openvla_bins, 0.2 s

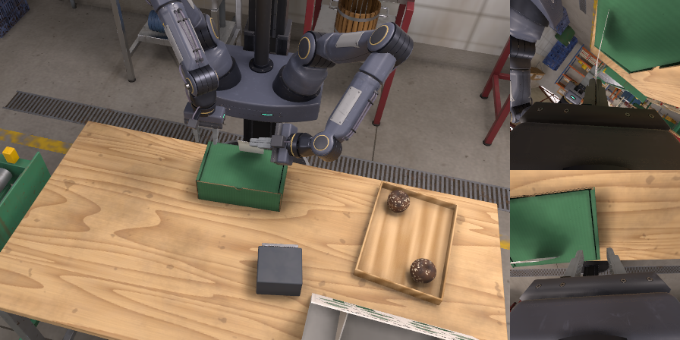R -146 -95 1480, -3 64 77, -98 -16 10, 44. L -1 -78 1421, -85 -8 52, -16 98 -12, 0. Base. Camera 1246, 2 -64 -77

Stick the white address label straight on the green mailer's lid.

134 128 136 128 128 128 101 127 135 134 87 122 132 0 128 128 128
